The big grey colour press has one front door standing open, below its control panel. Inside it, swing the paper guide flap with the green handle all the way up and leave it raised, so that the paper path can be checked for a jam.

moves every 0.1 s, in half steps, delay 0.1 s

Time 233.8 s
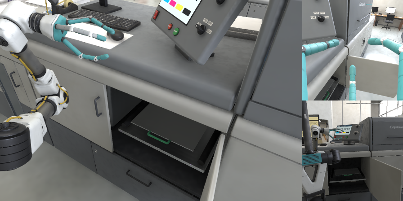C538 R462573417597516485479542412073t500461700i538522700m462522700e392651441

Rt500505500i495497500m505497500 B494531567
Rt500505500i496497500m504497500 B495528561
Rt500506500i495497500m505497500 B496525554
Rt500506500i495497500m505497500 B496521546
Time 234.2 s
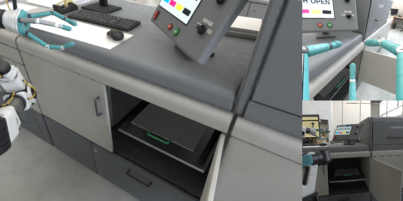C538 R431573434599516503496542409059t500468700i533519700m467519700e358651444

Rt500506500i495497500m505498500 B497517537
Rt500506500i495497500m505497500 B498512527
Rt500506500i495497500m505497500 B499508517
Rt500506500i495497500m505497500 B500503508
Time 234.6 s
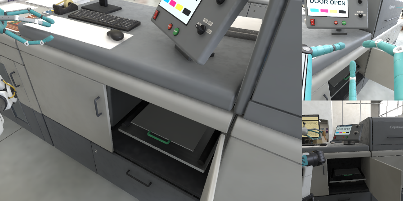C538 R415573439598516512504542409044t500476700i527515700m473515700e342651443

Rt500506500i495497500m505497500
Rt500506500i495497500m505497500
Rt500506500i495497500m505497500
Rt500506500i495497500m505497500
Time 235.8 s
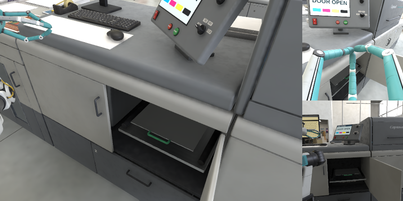C538 R416573439598517512504542409002t500497700i508504700m492505700e341651443

R501498496i494497499m506497499
R514500496501504504500t500505498i494497497m506497497
R535502495503508510500i493496497m507496497
R562508492506514519500t500506498
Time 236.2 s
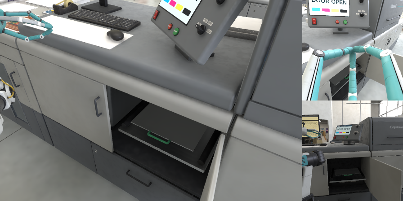C538 R418573439598519511502542409000t500497700i506504700m494504700e342650444

R587514487511518525500e526458524
R603522482512520532500e516446520
R613528477514520534500t500505498e526440524
R617536472517518536500
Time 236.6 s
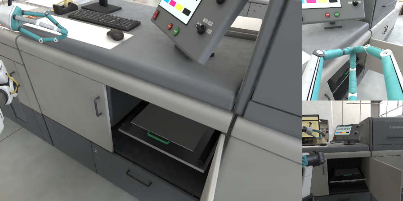C538 R434578437594535502484547413000t500497700i506504700m494504700e346641447

R617544466519518536500i494497498
R613550465521516537500i494497497m506497497
R608556461521514537500e552434522
R605560460523512537500t500504498e537426515
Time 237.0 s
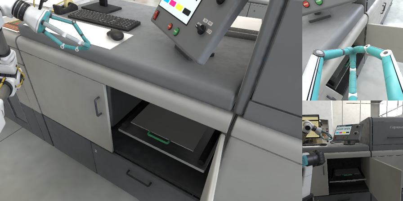C538 R453588431584554497465551421000t500497700i506504700m494504700e355629452

R600566460524512536500m505496498e542428512
R595570458526512536500e555436512
R592576460526512534500i495497498m505497498e575446511
R588582460526512534500
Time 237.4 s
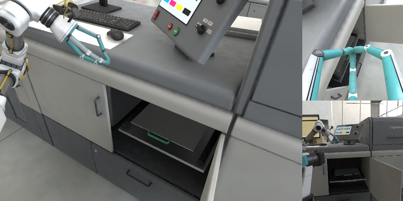C538 R469601425570571501448552432000t500497699i506504699m494504700e364617454

R583586461527512532500
R576592463529512533500
R572596468531512532500
R567602470531512532500
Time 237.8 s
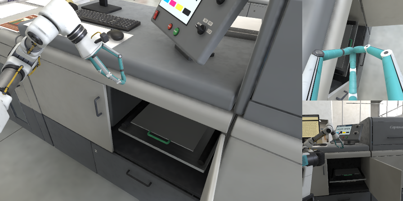C538 R482618419555583509433550445000t500497699i506504699m494504700e379609454

R562606473532512530500
R557610475533512528500
R551612479535512527500t500503498
R546618484536512525500
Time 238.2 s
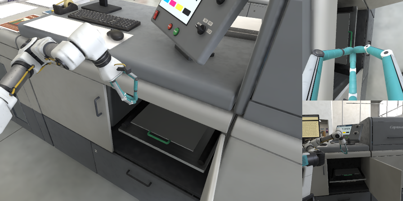C538 R492637417541589522421546459000t500497699i506504699m494504700e393603452

R540620488537514523500
R532624494537514521500
R525626500540514518500i495498498
R520628505541514516500
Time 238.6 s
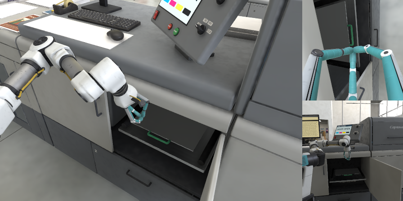C538 R498658417531587539413542475000t500496699i506504699m494504699e406600449

R516628510542514514500
R510624514538514513500
R504616518537514510500
R500602519533512507500
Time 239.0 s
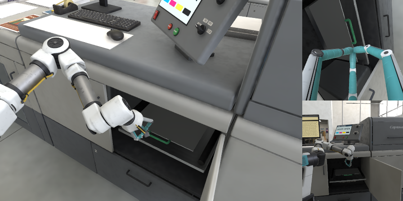C538 R500680420528578556408539492000t500496699i506504699m494504699e418600444

R496588518530510504500
R495568515525508502500
R495550513518506502500m505498498
R495530509510504501500
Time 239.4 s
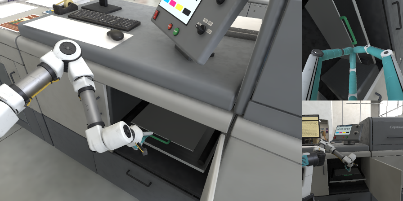C538 R500692424529569566407537502000t500496699i506504699m494504699e426600440

hold
R498502499
hold
hold
R499516502m504498498
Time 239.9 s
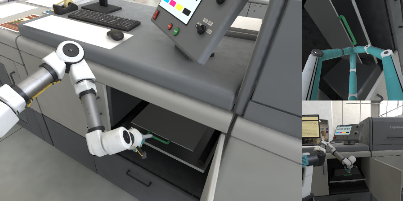C538 R500694425530568567407537504000t500496699i506504699m494504699e427601439

R501538509503500499500
R516566522505500498500
R532582536507500498500t500503499
R545592547508500496500
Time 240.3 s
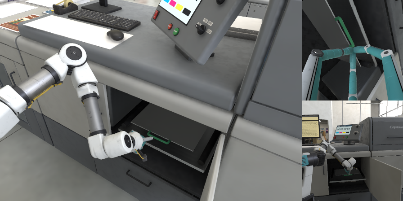C538 R502704428530566568407537504000t500497699i506504699m494504699e431604437

R550594553508500496500
R548590552508500496500
R545582549508502496500i496498498
R538570545508502496500
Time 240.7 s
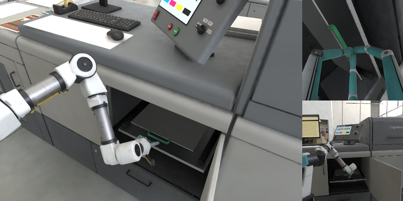C538 R511719438531563572408539506000t500497699i506504699m494504699e439611433

R528558543508502496500
R519544536508500496500
R513530530506500496500
R509514522
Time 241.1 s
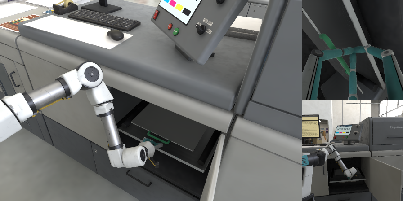C538 R515728445532559574409540508000t500497699i506504699m494504699e444616429

R506500519503500499500
R504486514504500499500
R503476510505500498500
R502464507510500495500
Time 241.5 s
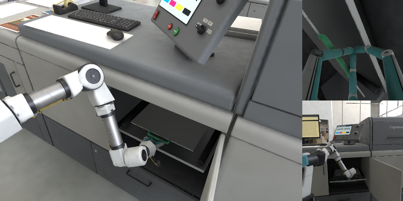C538 R516728448533557576409541509000t500497699i506504699m494504699e444616429

R502454505513500494500e507486492
R505440510518500491500t500505498i492495497m507495497e520470477
R507430515522500491500t500510496i486491494m513490494e532454462
R511422523525500489500t500512495i482489492m516488492e537446453
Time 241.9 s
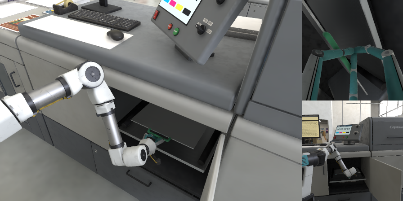C538 R517719449535549580411544513000t500499698i506505699m496506699e446611427

R515416530527500488500e538446450
R519412536530500487500i483489492e526460460
R524410546530500487500t500512496m515487493
R527410550532500488500i482488492m516487493e520472467
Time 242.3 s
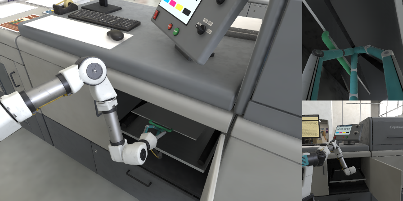C538 R520704455538533586414547520000t500499698i505505699m496506699e450603421

R529406552532500486500e523476463
R534408550535500484500m516487492e529484457
R538414549535500484500e533492454
R540422550535500484500e534506455
